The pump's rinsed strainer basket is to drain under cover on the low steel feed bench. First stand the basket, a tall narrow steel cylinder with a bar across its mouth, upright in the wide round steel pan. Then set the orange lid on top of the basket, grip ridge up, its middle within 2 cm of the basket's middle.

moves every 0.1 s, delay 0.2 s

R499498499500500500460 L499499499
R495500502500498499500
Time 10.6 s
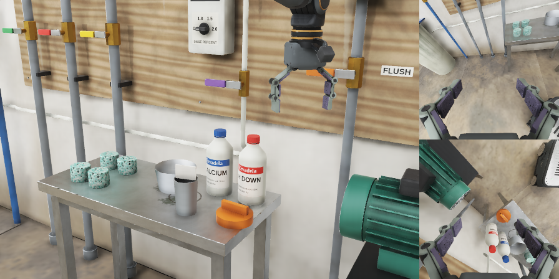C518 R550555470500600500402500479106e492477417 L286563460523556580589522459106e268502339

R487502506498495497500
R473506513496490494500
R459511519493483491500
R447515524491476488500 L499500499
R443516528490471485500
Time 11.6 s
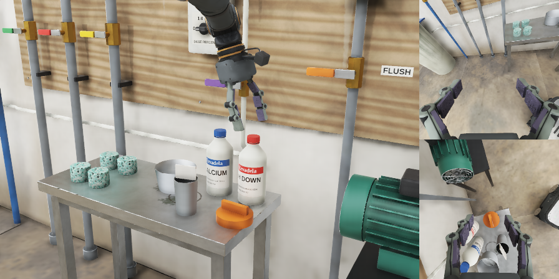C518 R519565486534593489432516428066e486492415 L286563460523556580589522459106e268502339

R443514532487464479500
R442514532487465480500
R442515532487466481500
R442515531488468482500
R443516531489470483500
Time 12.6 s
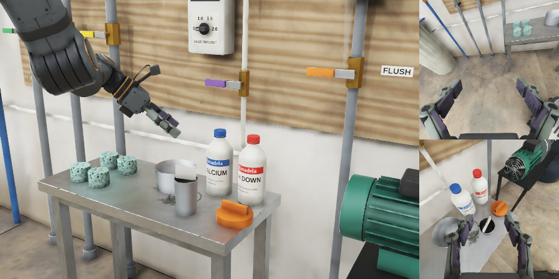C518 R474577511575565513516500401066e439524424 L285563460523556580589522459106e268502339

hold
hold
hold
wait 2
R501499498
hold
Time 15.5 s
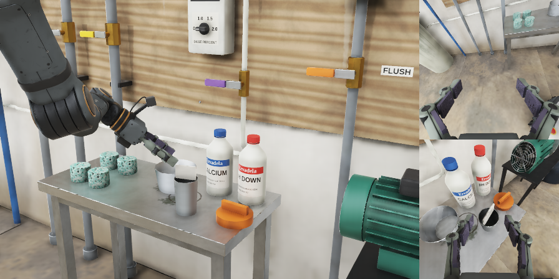C518 R474596511575564514518500402066e438543424 L286582460523556580589522459106e268521339

R522522503
R522522503
R518518503
R511511501
hold
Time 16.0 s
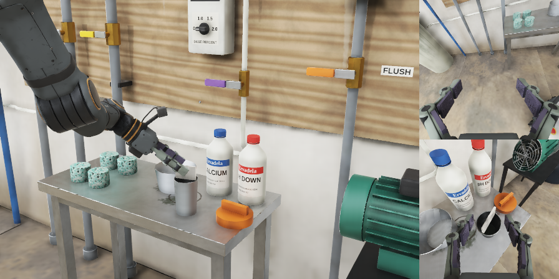C518 R482605513576564514518500402066e439541428 L286582460523556580589522459106e268521339

R502501499 L500499499
hold
hold
hold
hold
hold
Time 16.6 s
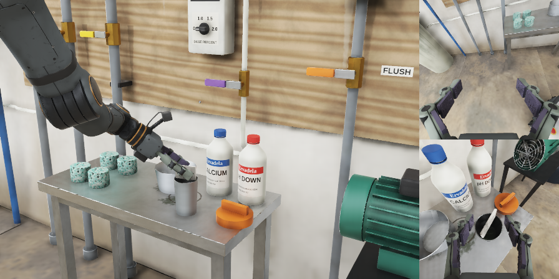C518 R484606513575564514518500402066e440540429 L286582460523556580589522459106e268521339

R499499500
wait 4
R500499499500500500460
R500499499500500500460
R500499499500500500460
hold
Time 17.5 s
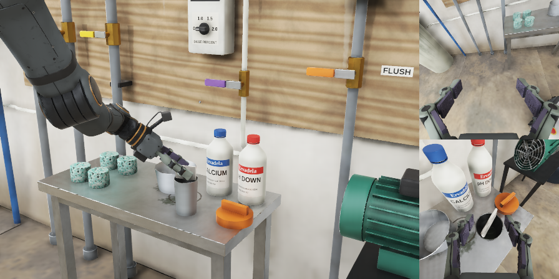C518 R483606513575564514518500402065e440540430 L286582460523556580589522459106e268521339

R500499499500500500460
R500499499500500500460
R500499499500500500468
hold
hold
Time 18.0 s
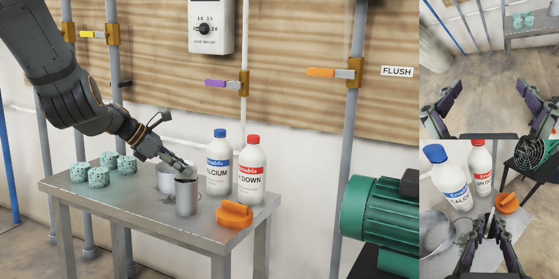C518 R483606513575564514518500402005e439540430 L286582460523556580589522459106e268521339

hold
hold
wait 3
R500485499500497500500
R500471500500494500500
R501458501500488500500
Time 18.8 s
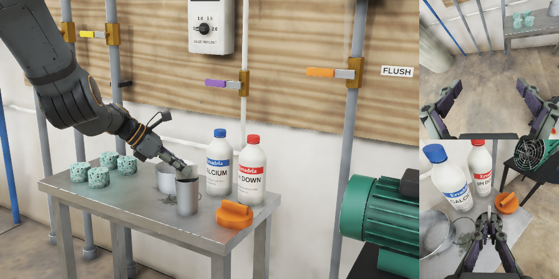C518 R483606513575564514518500402005e440540429 L286582460523556580589522459106e268521339

R501454503500482500500
R499456509500478500500
R496462516500476500500
R495470524500475499500
R494479529501475499500
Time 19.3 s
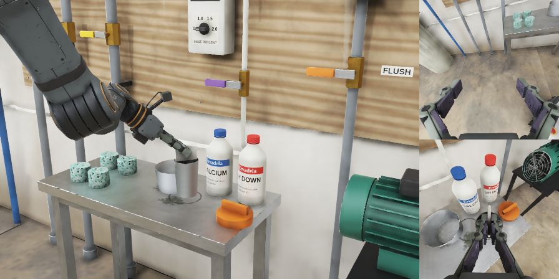C518 R483589515570565530539500408005e451541417 L286582460523556580589522459106e268521339

R493486533501475500500
R492492534501475500500
R492496535500475500500
R492498536500475500500
R492498538500475500500
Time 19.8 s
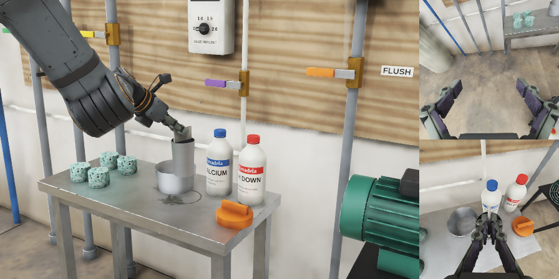C518 R480583528555564553569500428005e457539418 L286582460523556580589522459106e268521339

R491499539501475501500
R490500542501476501500
R490501542501477500500
R491504537501483500500
R493507527501489500500
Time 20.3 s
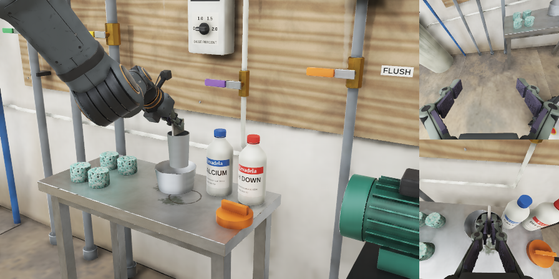C518 R476583545533564569590500457005e456535427 L286582460523556580589522459106e268521339

R496507515
R498503506500498500500
hold
hold
hold
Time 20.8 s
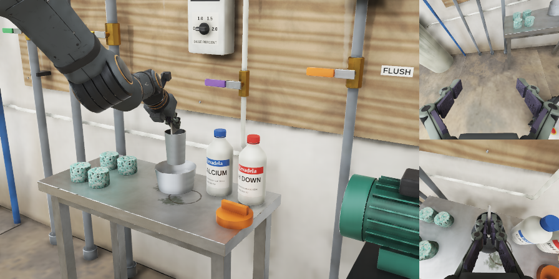C518 R474585555524564573595500469005e453533433 L286582460523556580589522459106e268521339

hold
R500506499
R500514499
R500527499
R500536499
R500539499
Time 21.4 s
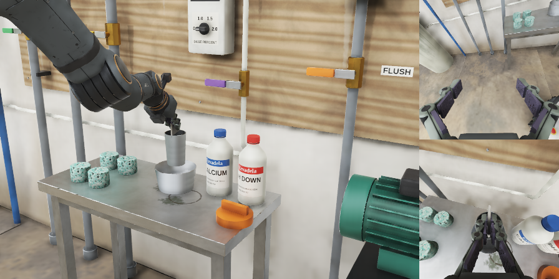C518 R474588555524564573595500469005e451533435 L286582460523556580589522459106e268521339

R500535498
R499527498
R499519498
R499510498
hold
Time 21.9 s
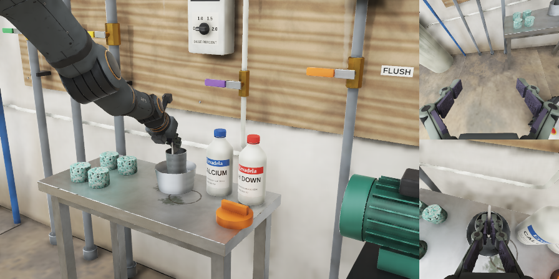C518 R474603555524564573595500469005e445530442 L286582460523556580589522459106e268521339

hold
hold
R500499499
hold
R500499499500500500540
R500499499500500500540
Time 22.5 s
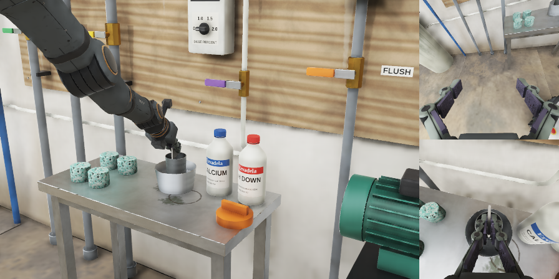C518 R474605555524564573595500469005e444529444 L286582460523556580589522459106e268521339

R500499499500500500540
R500499499500500500540
R500498499500500500533
hold
hold
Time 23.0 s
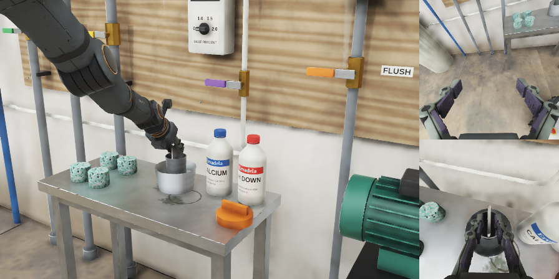C518 R474605555524564573595500469037e444529444 L286582460523556580589522459106e268521339

R500499498
hold
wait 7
R498491492
R497484483
R499477467
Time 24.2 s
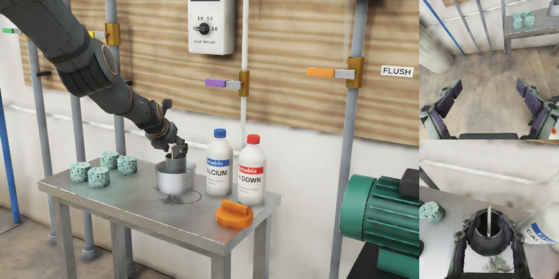C518 R473605554524564573595500469050e444530443 L286582460523556580589522459106e268521339

R503474453500501500500
R513483443500503501500
R523495440499505501540
R533509442499507501540
R539517446498508501540
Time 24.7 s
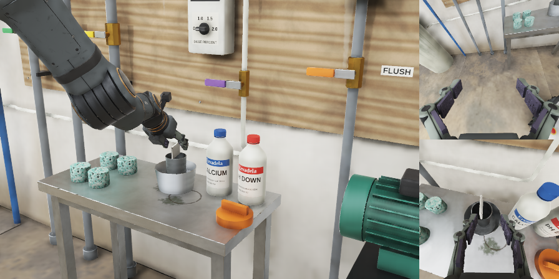C518 R477597536526565572594500466050e459537417 L286582460523556580589522459106e268521339

R542521447498509501540
R543522448498510501540
R543522447498510501529
R543523448498509501500
R543522448498508501500
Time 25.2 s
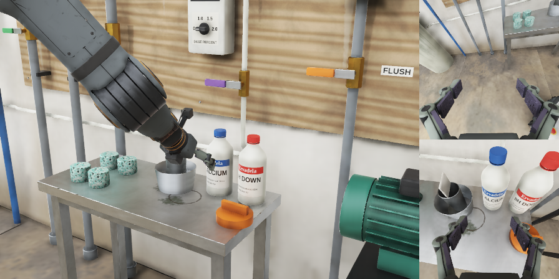C518 R494606514534567566589500454090e472532403 L286582460523556580589522459106e268521339

R540521451498507501500
R533517459498506501500
R525512469499504500500
R514507482
hold
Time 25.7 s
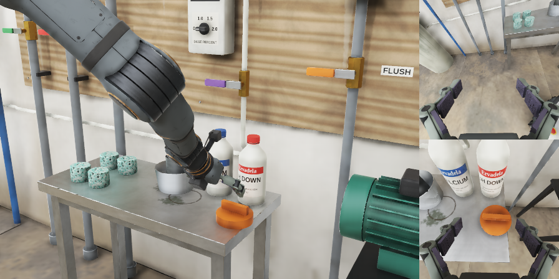C518 R510614495539569561584501446104e478527395 L286582460523556580589522459106e269521339

hold
hold
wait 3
R499499500
hold
hold
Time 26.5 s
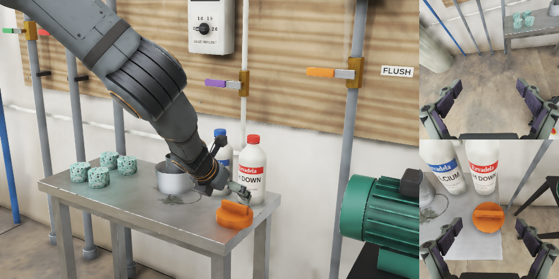C518 R512615493539569560584500445104e478527395 L286582460523556580589522459106e269521339

hold
R503504503500501500500
R505511508500502500500
R509520514500503500500
R511526517500503500500
R510525517
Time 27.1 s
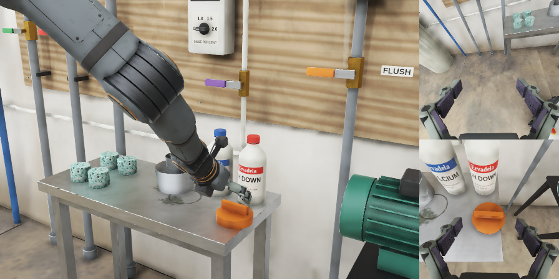C518 R513618495540569560583500444104e474530399 L286582460523556580589522459106e268521339

R508521513
R504512508
hold
hold
hold
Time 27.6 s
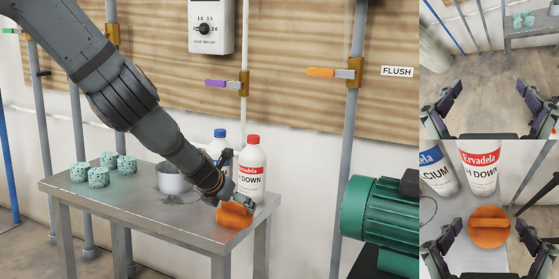C518 R516627501541569559582500443104e466535411 L286582460523556580589522459106e268521339

hold
R500499499500500500464
hold
hold
hold
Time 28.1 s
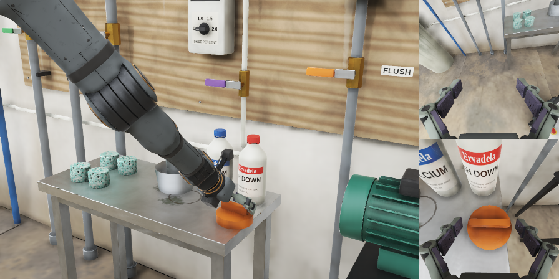C518 R516627501541569559582500443102e466535411 L286582460523556580589522459106e268521339

hold
hold
hold
hold
hold
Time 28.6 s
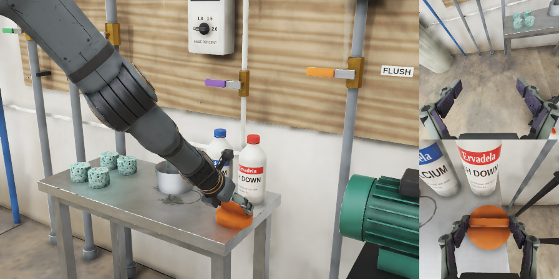C518 R517627501541569559582500443079e466535411 L286582460523556580589522459106e268521339

hold
R500485500
R500471501
R496453503500498500500
R489444507500496500500
R479441514500494500500
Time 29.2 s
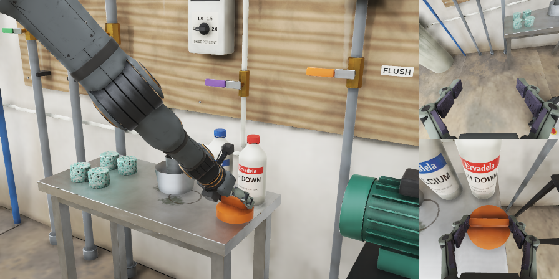C518 R517619501542569559582500442079e471532406 L286582460523556580589522459106e268521339

R470445522500493500500
R462453529500493500500
R456461534500493501500
R453467538501493501500
R451472539501493500500
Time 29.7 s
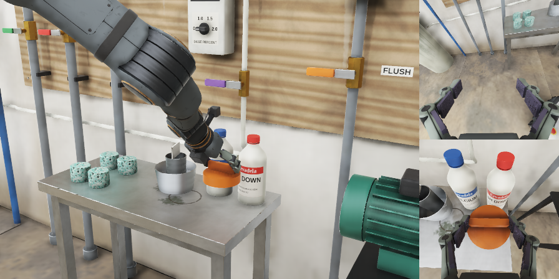C518 R504598511536570562587499450079e481523402 L286582460523556580589522459106e269521339

R451475539501493500500
R453477537500494500500
R461481530500495500500
R471485522
R483491512501498501500
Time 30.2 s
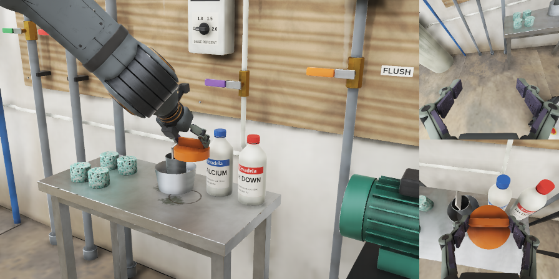C518 R484588527530570565591499458079e472530410 L286582460523556580589522459106e268521339

hold
R498498501
R500498500
hold
hold
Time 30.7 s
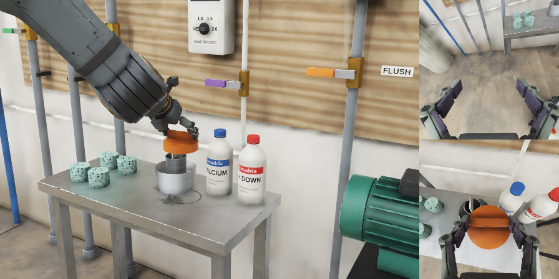C518 R480586530529569566592501460079e469532412 L286582460523556580589522459106e268521339

R499499505500500499500
R497499514
R494499528
R491499539
R488499548
R487501551
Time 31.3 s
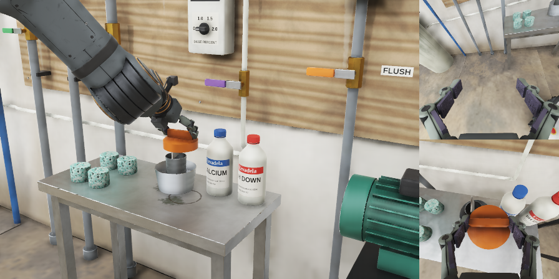C518 R479586536529569566592500460079e463534420 L286582460523556580589522459106e268521339

R488508545
R490516534
R494520519
R496520508
R499516501
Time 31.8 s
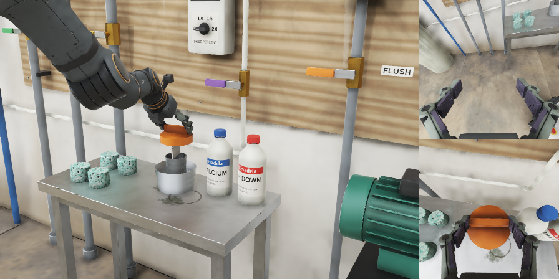C518 R474590555529569566591500460079e448531439 L286582460523556580589522459106e268521339

R500512499
hold
hold
hold
R500499498
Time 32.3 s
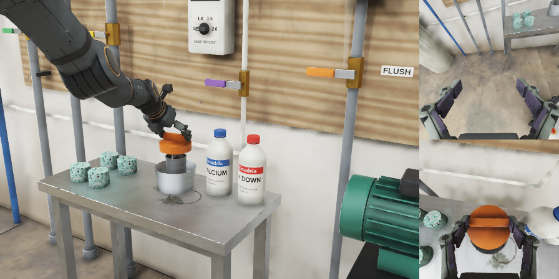C518 R474596556529569566592500460079e445529443 L286582460523556580589522459106e268520338

hold
hold
R500499499500500500519
hold
hold
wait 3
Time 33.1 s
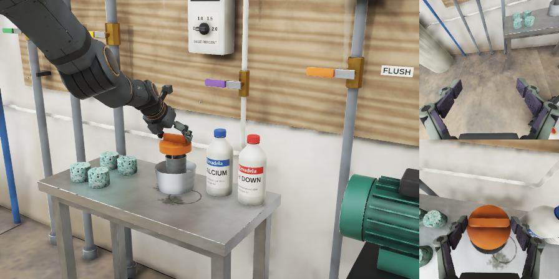C518 R474596556529569566592500460098e445529443 L286582460523556580589522459106e268521339

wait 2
R498492494
R495484488500500500508
R491472477
R486462468
R483455461
